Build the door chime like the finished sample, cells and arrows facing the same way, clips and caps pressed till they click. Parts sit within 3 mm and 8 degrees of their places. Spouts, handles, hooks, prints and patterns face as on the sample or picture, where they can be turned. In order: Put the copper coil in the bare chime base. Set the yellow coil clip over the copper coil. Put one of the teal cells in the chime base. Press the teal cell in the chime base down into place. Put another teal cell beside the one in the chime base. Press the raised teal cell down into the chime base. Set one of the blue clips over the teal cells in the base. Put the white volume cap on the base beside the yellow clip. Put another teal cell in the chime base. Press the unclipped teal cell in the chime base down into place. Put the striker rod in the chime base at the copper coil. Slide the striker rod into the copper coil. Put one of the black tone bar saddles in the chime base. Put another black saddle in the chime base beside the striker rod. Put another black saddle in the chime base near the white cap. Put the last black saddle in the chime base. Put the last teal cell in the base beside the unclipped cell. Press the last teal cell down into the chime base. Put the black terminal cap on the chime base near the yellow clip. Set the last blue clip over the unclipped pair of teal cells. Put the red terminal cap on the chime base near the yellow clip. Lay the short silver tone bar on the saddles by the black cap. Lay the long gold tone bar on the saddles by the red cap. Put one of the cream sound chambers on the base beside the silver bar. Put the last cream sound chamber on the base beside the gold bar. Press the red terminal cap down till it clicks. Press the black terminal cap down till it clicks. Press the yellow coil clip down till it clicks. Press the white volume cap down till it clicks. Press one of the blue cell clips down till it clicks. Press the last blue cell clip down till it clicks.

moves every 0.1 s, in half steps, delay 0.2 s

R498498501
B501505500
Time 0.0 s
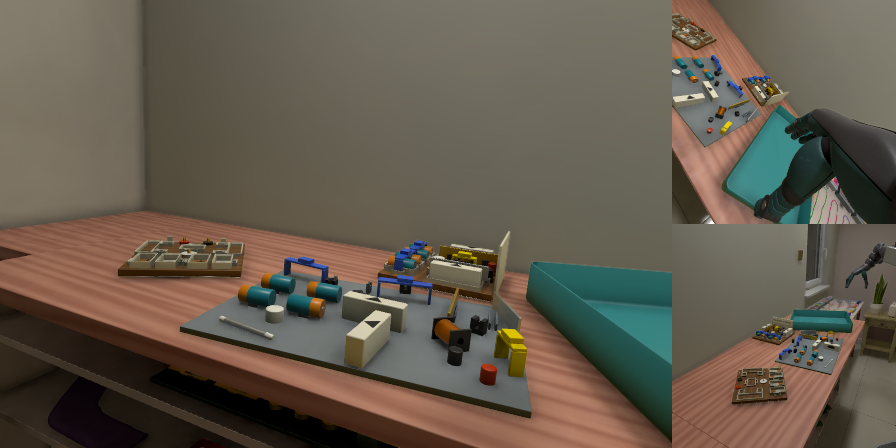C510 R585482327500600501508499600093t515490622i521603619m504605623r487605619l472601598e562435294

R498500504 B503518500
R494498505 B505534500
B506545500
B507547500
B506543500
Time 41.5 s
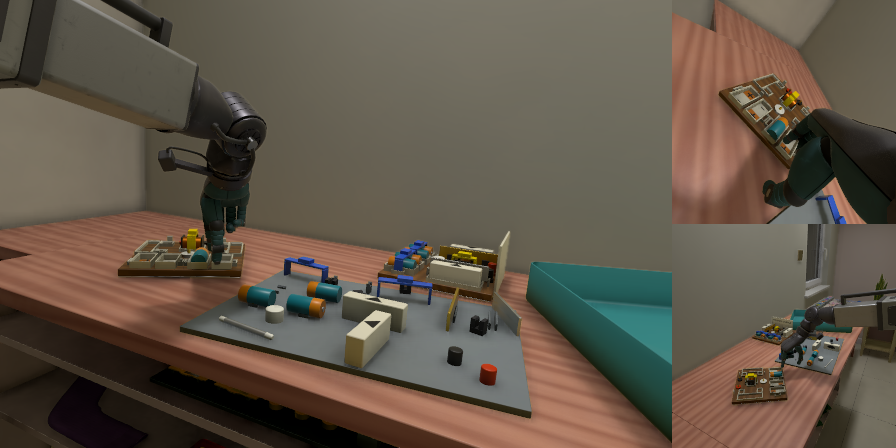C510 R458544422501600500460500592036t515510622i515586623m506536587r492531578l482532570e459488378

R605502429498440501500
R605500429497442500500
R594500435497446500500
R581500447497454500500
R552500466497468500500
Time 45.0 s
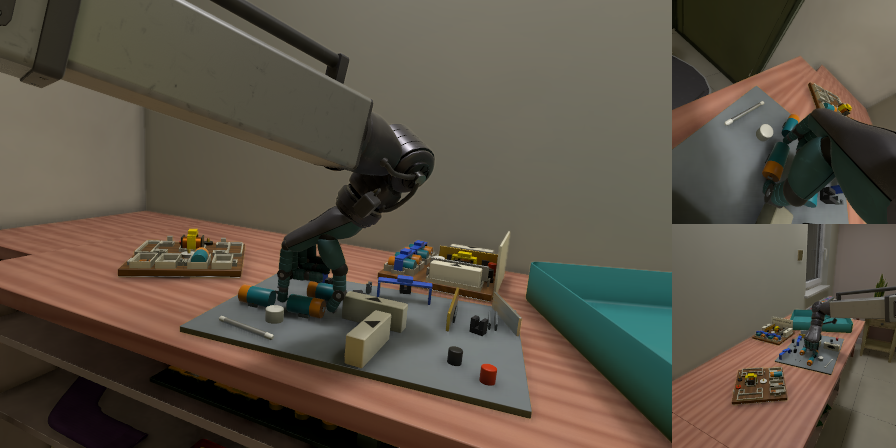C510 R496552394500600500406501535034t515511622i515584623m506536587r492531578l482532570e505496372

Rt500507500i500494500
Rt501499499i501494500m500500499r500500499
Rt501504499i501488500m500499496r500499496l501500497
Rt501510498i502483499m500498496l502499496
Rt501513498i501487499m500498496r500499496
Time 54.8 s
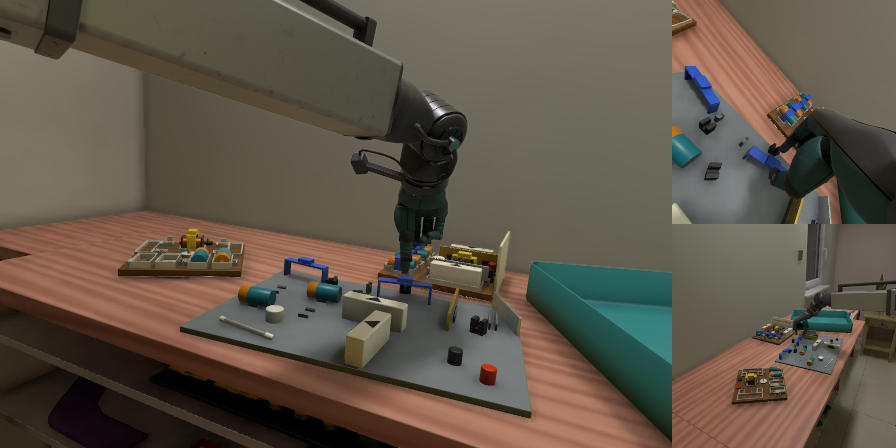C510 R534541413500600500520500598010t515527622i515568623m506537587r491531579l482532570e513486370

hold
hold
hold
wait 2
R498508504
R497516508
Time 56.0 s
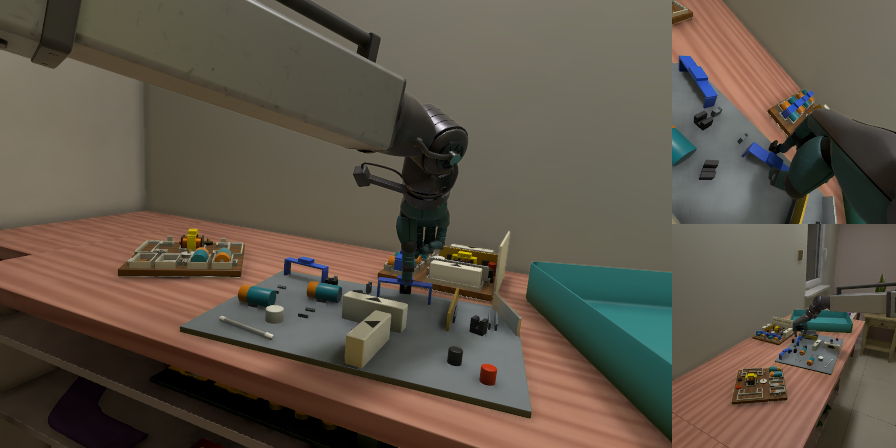C510 R535546414500600500520500598010t515527622i515568623m506537587r491531579l482532570e514490371

R498510501
hold
hold
hold
Rt500506500i500495500
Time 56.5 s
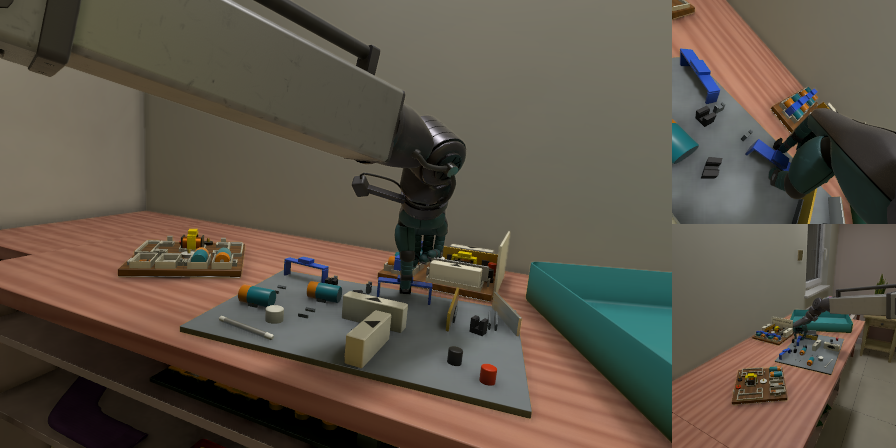C510 R534549415500600500520500598010t515527622i515568623m506537587r491531579l482532570e514493371

Rt501507499i501494499
Rt500507499i501494499
Rt500505500i500498500
Rt500499500i499505501
Rt501504498i500499500m500499499r500500498l501500499
Rt501512496i501490498m500498496r500499496l501500497
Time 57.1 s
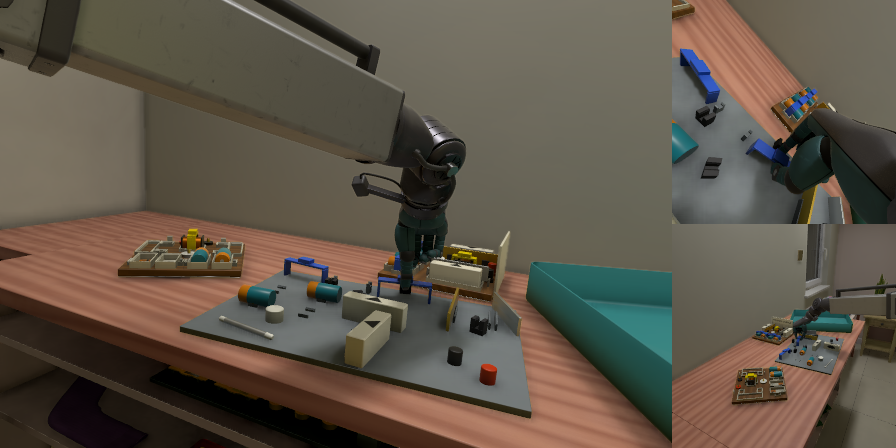C510 R534549414500600500520500598001t515534622i516563622m506537587r491531579l482532570e514493371

Rt501516495i502485497m500498496r500499496l502499496
Rt501514495m500498496r500499496l502499496
Rt501515495i502485496m500498496r500499496l502500496
R501496502t502515494i502486496m501498496r500499496l501500496
R501490502m501499496r500499496l501499496
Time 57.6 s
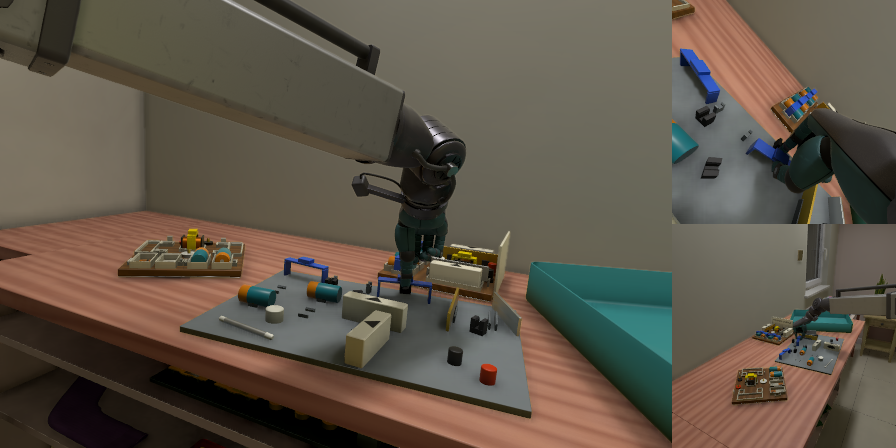C510 R534549414500600500520500598000t515536621i516562622m506534582r492530574l483531565e514493371

R497474503m500499496r500499496l501499496
R491452502m500499496r500499496
R475444508500498500500t502514495m500499496r500499496l500500498
R446450517501494502500m500499496r500499496
R418466528501490502500
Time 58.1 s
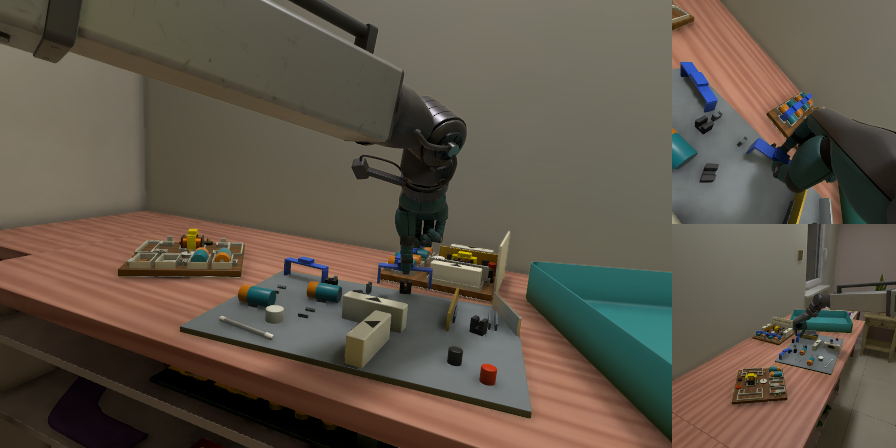C510 R534543415500600500520500598000t515537621i516563622m507532577r492529569l484530560e513488371

R395486534500488500500m500500497r500500497l500501499
R381496539502486499500
R378500539503486500500
R376500540501486502500m500501498r500501498
R376502540501486502500
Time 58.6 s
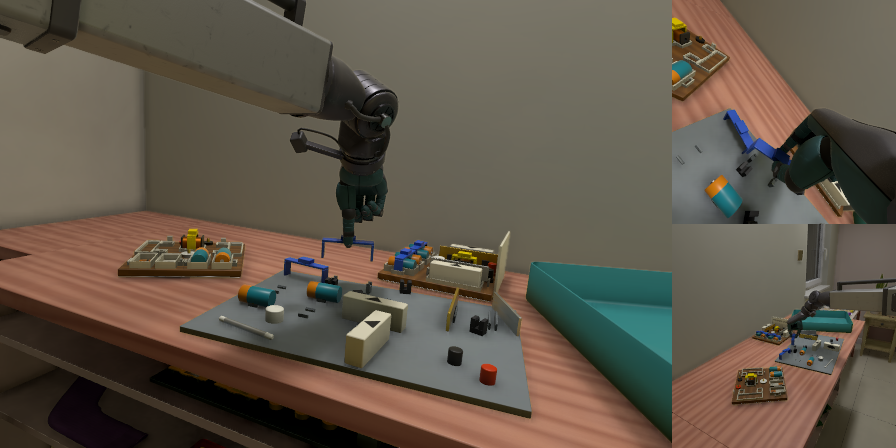C510 R508535423501600501509498600000t515537622i516563622m507532572r492528566l483531557e494481376

R376502540504486502500
R378500539504486502500
R376500540501486502500
R381500539501486502500
R394504536503488500500
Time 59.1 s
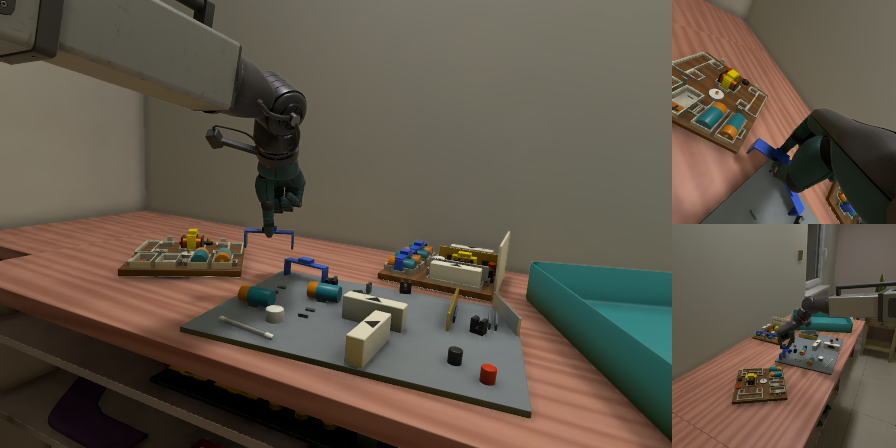C510 R474535433500600504496496600000t515537622i516563622m507533570r492529565l483531557e467482383

R411510529503490500500
R440514519501492502500
R469520510
R491518505
hold
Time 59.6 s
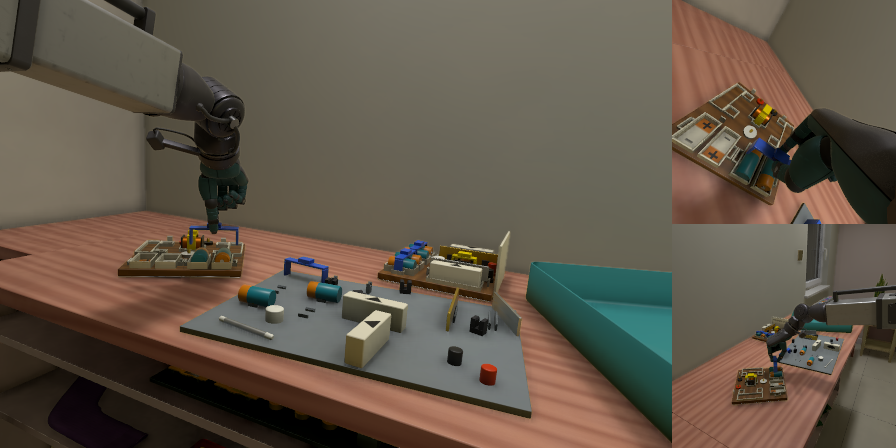C510 R450538440500600505487495599000t515537622i516563622m507533570r492529565l483531557e448483389

hold
Rt503515494i502486497r500500498l501500500
hold
hold
hold
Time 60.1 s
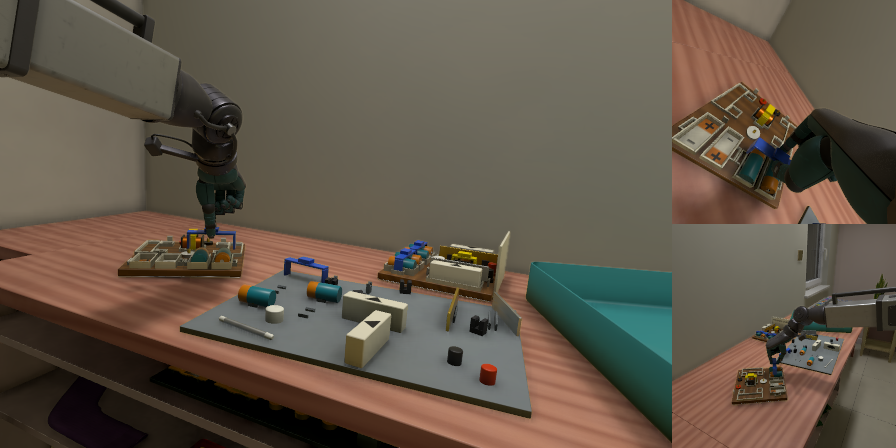C510 R450539440500600505487495599000t516537621i516563622m507533570r492529564l483531557e447485389

hold
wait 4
R502508499497496500500
R503516497494490500500
R503522500494490500500
R502524499494494500500
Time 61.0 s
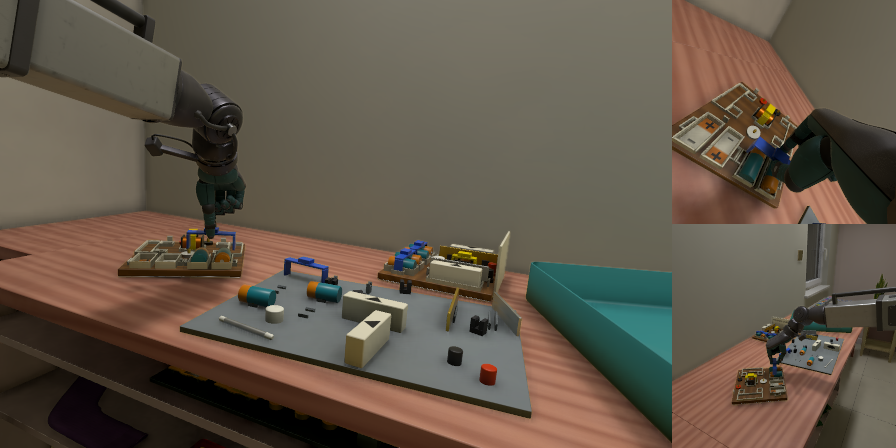C510 R450540440500600504486496599000t516537622i516563622m507533570r492529564l483531556e447486389

R500522500497496500500
R500518500
R501514502
R501510502t500515494
hold
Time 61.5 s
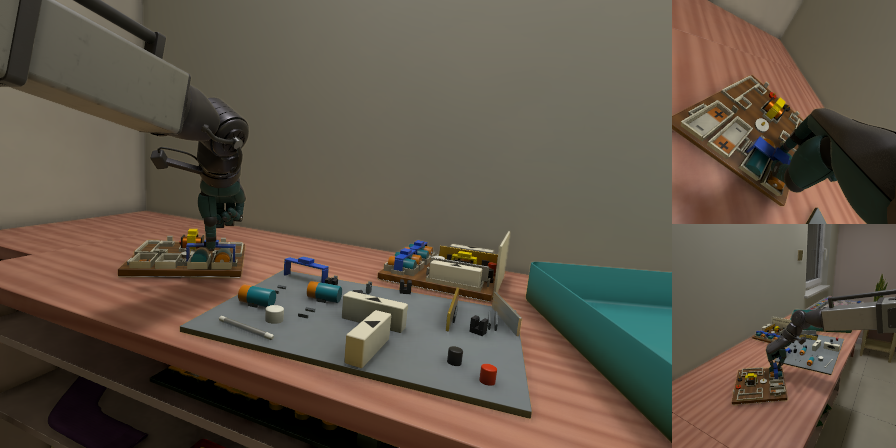C510 R450545440500600501480499598000t516537622i516563622m507533570r492529564l483531556e449490391

hold
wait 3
Rt500508497i501493498r500500499
R500502503t501500500i500499500r500500501
R500500506t500499500i500501500r499500500
Rr500500499
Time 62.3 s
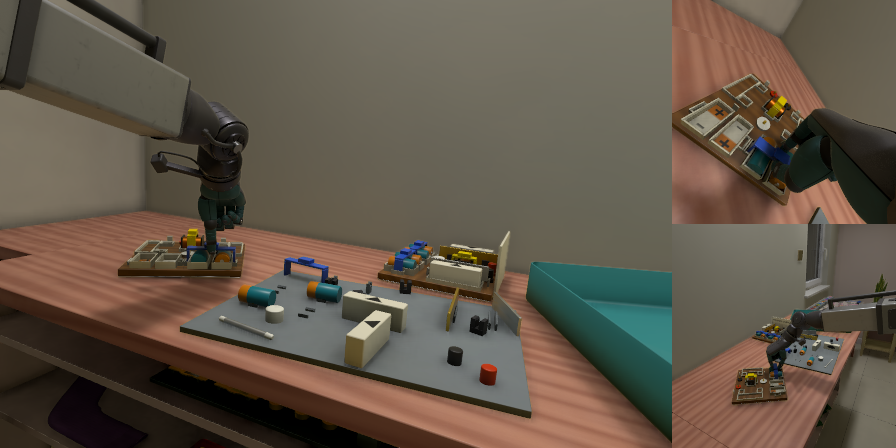C510 R450546440500600501480499598000t516537622i516563622m507533570r492529564l483531556e449491391

Rt500500499i500501500r500500499
R501500504i500501500
Rt500496500i500505501m500500501r500500501l500500501
R500500503t499490500i499508501m500502505r499501506l499500505
R498492501t499487500i499508500m500501510l500499507
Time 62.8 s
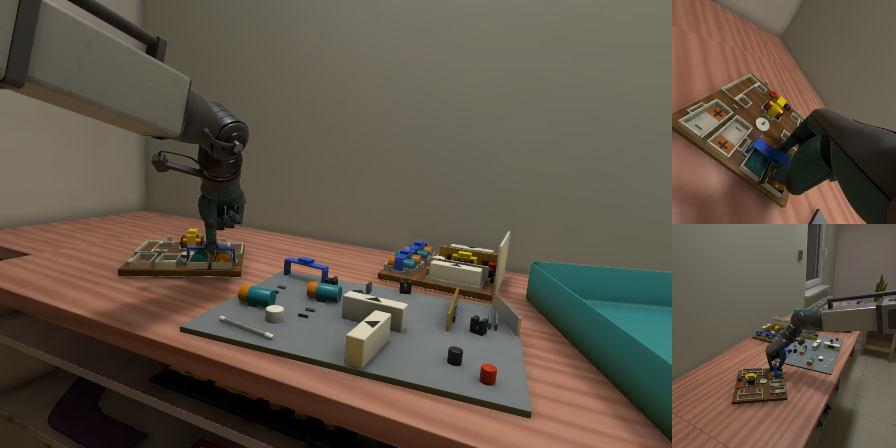C510 R450546441500600501480499598001t516533622i516565622m507533570r492528565l483531556e449490392

R502482499t499492500i499504500m499502512l500501507
R508472491500494500500t500498500i500501500r500501503l500501504
R517466477500486500500m500501503r500501503l500501503
R536476450500472500500m500501503r500501503
R553490426498458501500m500501503r500501503l500501502
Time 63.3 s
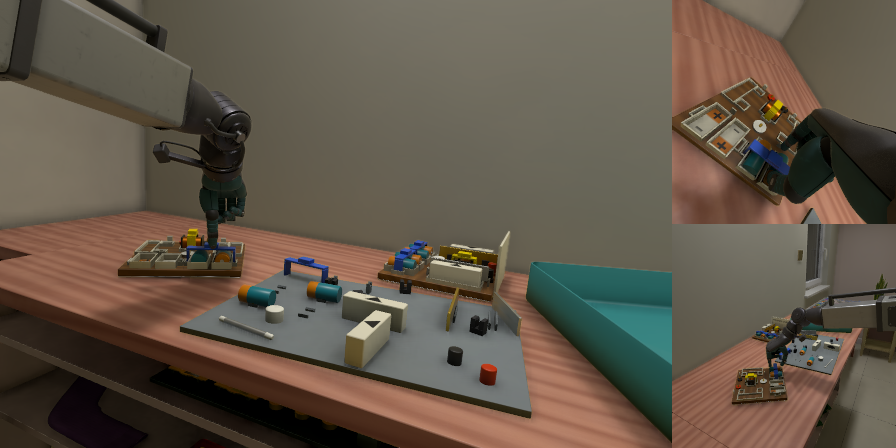C510 R451543440500600501479499598017t515522622i515573623m506535583r492530572l482531564e450487391

R568498407498448501500r500501503l500501502
R576502398498442501500m500501502r500501503l500501505
R578502394498442501500
R576502395497440500500
R575502397497440500500
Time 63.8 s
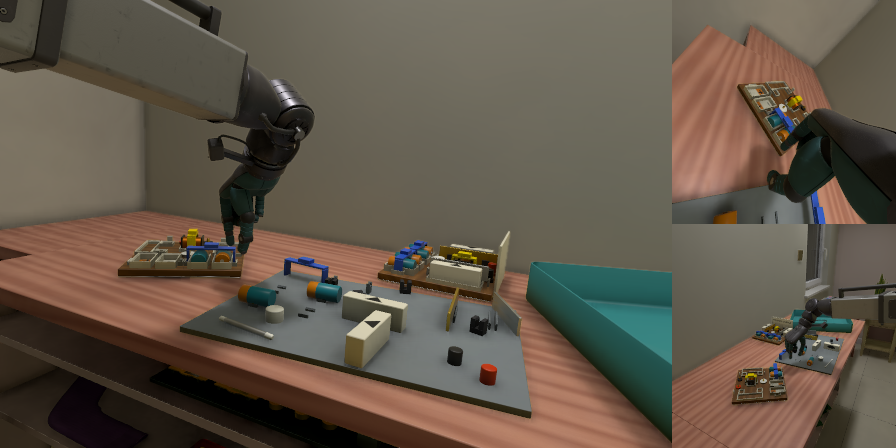C510 R468539417500600501438499579017t515523622i515572623m506536586r492531577l482532569e470484379

R573504401497444500500
R562518415497452500500
R546534437496464501500
R527536467496480501500
R512528487497490500500
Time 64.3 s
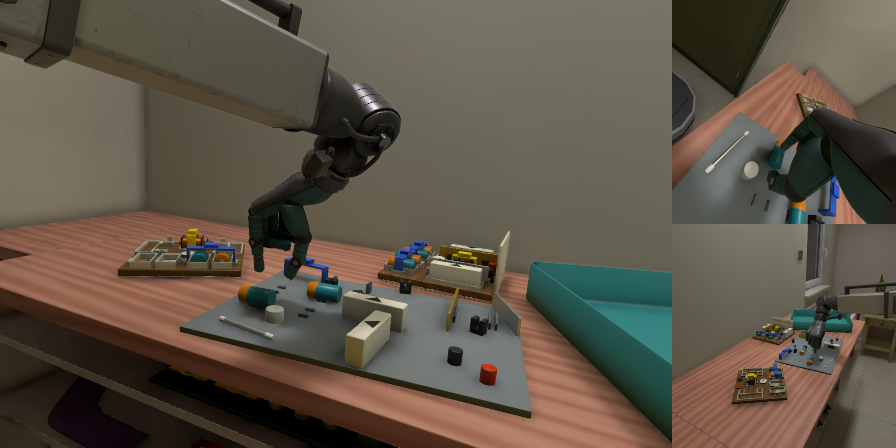C510 R486542391500600502409499541017t515523622i515572623m506537587r492532578l482532570e493486367

R502514499
hold
hold
hold
hold
hold
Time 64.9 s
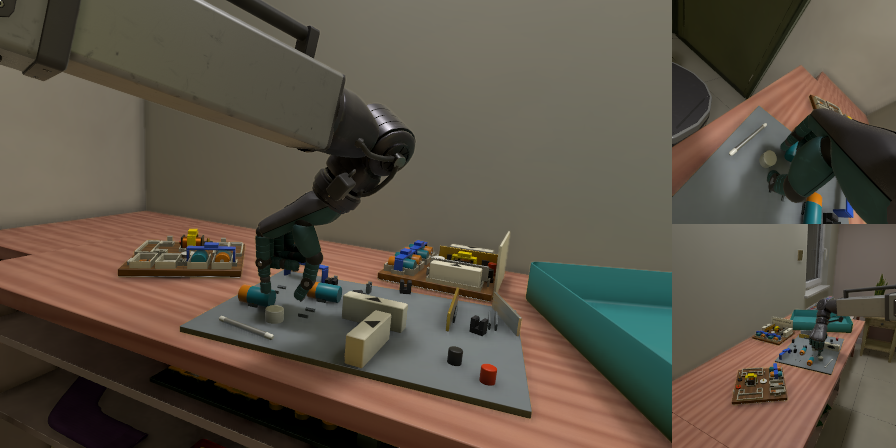C510 R488547388500600500406500534017t515523622i515572623m506537587r492532578l482532570e498491366

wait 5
R496504501
R493510501
R490512498
R490514498
R492516499
R496518501
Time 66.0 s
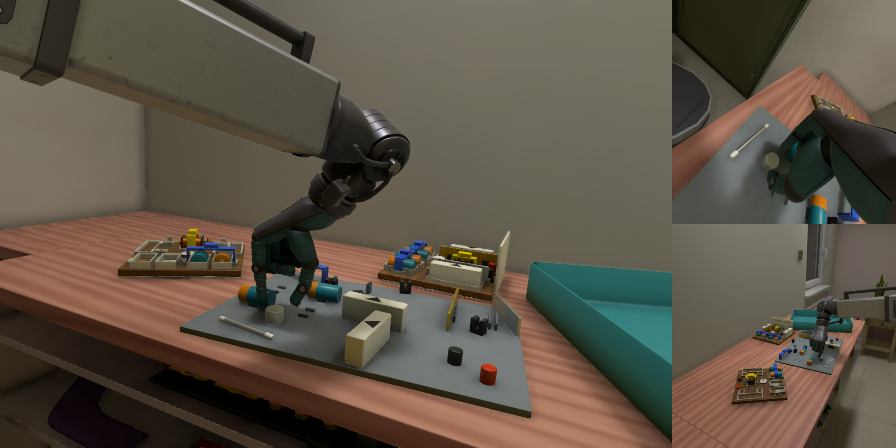C510 R487549388500600500406500534017t515523622i515572623m506537587r492532578l482532570e496492366

R498516501
R501516502
R501514502
R498510501
R498504501
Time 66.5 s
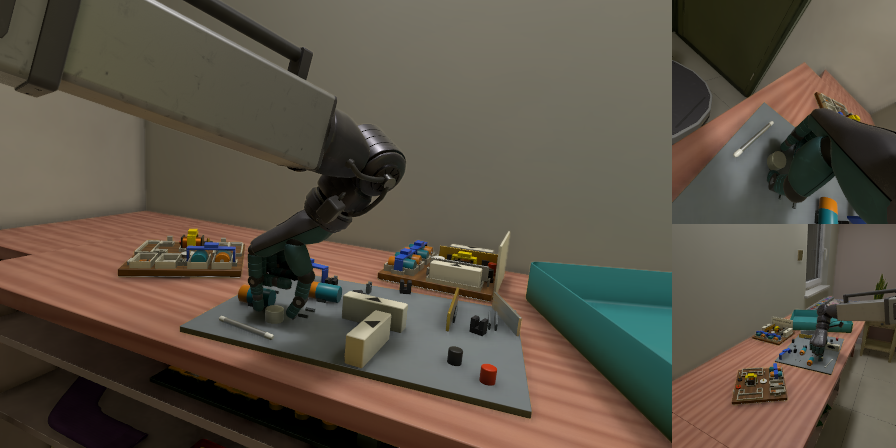C510 R486553388500600500406500534017t515523622i515572623m506537587r492532578l482532570e496496366

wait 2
Rt500503500i500494499
Rt500506500i501492499
Rt500509500i500495499
Rt500509500i501495500
Rt500499500i500499500
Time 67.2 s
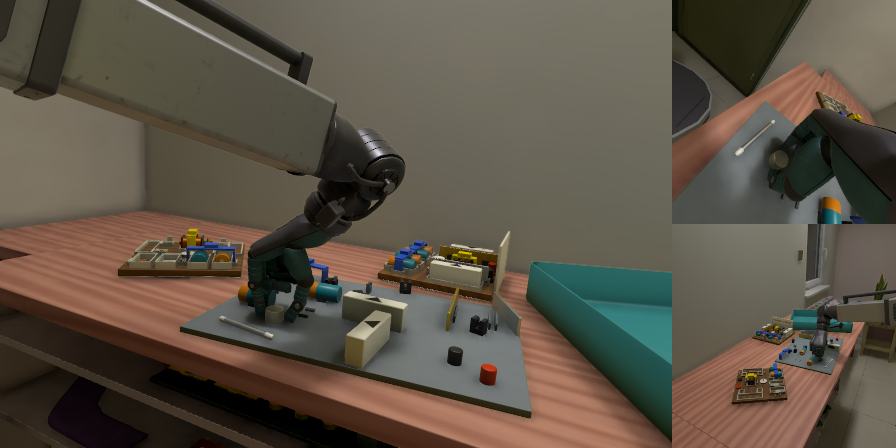C510 R486554387500600500406500534013t515524622i515569623m506537587r492532578l482532570e496497366

Rt500501499i500499500m500499499r500499499
Rt501506498i501495499m500498496r500499496l501499497
Rt501511496i501492498l501499496
R498498501m500498496r500499496l502499496
R498492501t501511497i501490498m500498496r500499496l501499496
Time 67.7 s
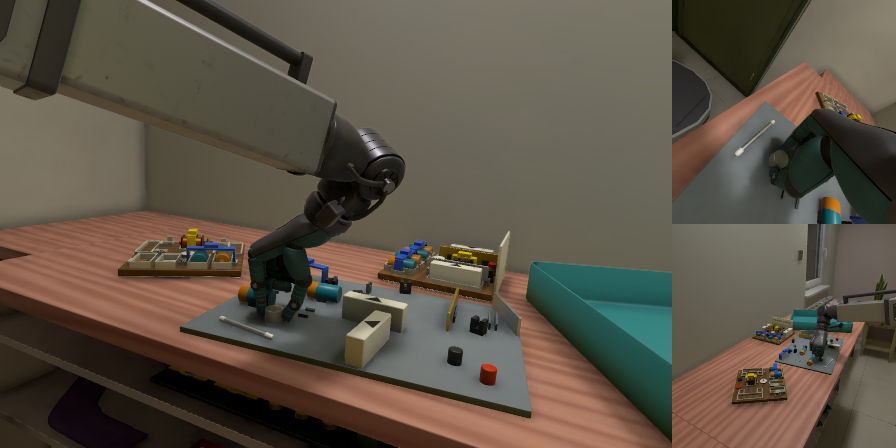C510 R486554388500600500406500534006t515530622i516566623m506536585r492531577l482532569e496497366

R500476503i502489498m500498496r500499496l501499496
R498456504m500499496r500499496l501499496
R489444515i501489498m500499496r500499496l501500496
R475442532m500499496r500499496
R457454555m500499496r500499496l500500498
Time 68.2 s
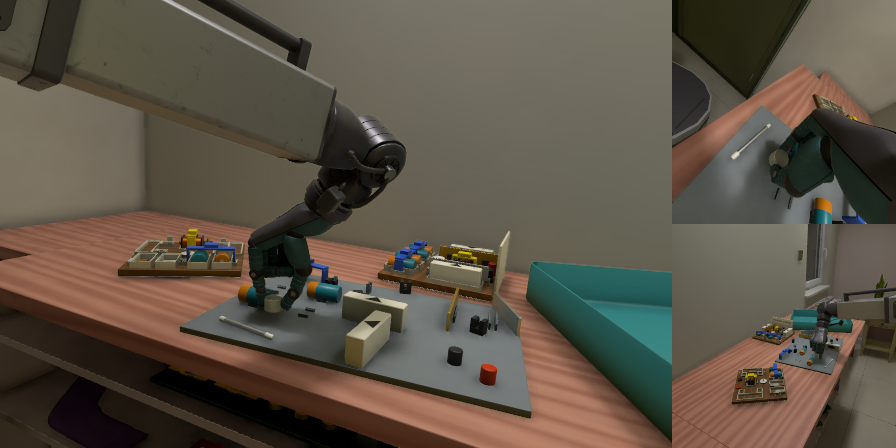C510 R486550388500600500406500534003t515531621i516566623m506533580r492530572l484530563e495493366

R441472579m500499496r500499496l500500498
R432488593
R427496596m500500497r500500496l500501499
R426500598
R424502599
